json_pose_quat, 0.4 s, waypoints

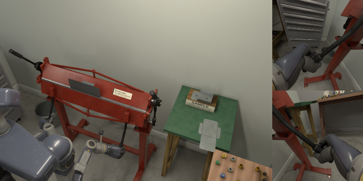R 488 -293 569, 71 -17 -68, -13 -99 11, 0, tips 16 36 122, 20 51 124, 5 49 121, -12 52 121, -28 62 109. L 489 291 569, 71 16 -68, 12 -99 -10, 0, tips 15 -36 123, 20 -52 124, 4 -49 122, -13 -55 121, -28 -63 109. Base. Camera -290 -723 1945, 66 28 -69, 39 -92 0
{"right": {"position": [0.488, -0.293, 0.569], "rotation": [0.076, 0.917, -0.038, 0.390], "gripper": 0.000, "thumb": [0.016, 0.036, 0.122], "index": [0.020, 0.051, 0.124], "middle": [0.005, 0.049, 0.121], "ring": [-0.012, 0.052, 0.121], "little": [-0.028, 0.062, 0.109]}, "left": {"position": [0.489, 0.291, 0.569], "rotation": [0.072, -0.917, -0.036, -0.391], "gripper": 0.000, "thumb": [0.015, -0.036, 0.123], "index": [0.020, -0.052, 0.124], "middle": [0.004, -0.049, 0.122], "ring": [-0.013, -0.055, 0.121], "little": [-0.028, -0.063, 0.109]}, "base": [0.000, 0.000, 0.000]}

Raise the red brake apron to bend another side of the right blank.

{"right": {"position": [0.539, -0.289, 0.540], "rotation": [0.004, 0.918, -0.004, 0.396], "thumb": [0.013, 0.040, 0.121], "index": [0.020, 0.044, 0.121], "middle": [0.006, 0.048, 0.120], "ring": [-0.012, 0.047, 0.118], "little": [-0.028, 0.061, 0.109]}, "left": {"position": [0.541, 0.285, 0.540], "rotation": [0.002, -0.918, -0.001, -0.398], "thumb": [0.013, -0.038, 0.122], "index": [0.019, -0.045, 0.120], "middle": [0.004, -0.046, 0.121], "ring": [-0.013, -0.050, 0.119], "little": [-0.028, -0.062, 0.109]}}
